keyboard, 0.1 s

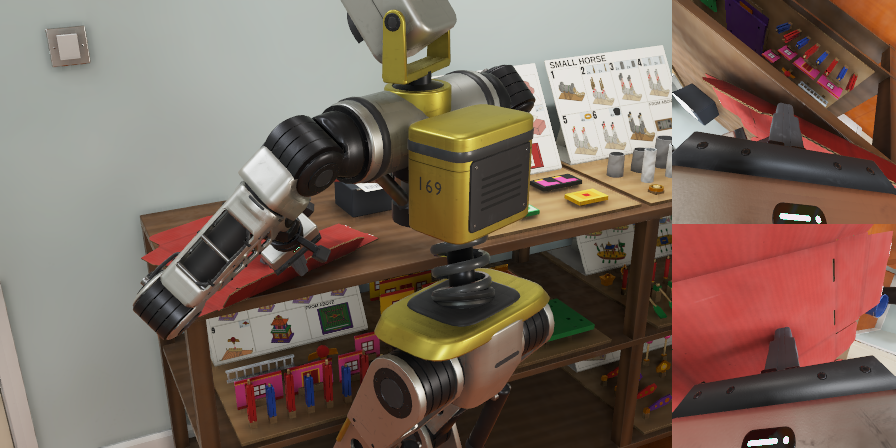R -176 701 1504, -39 86 -33, -64 -51 -58, 0. L -98 670 1387, 14 81 57, -76 46 -46, 0. Base. Camera 718, -2 38 92, 100 4 0

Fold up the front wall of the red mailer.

L> a7 r3 w8 k1 l1
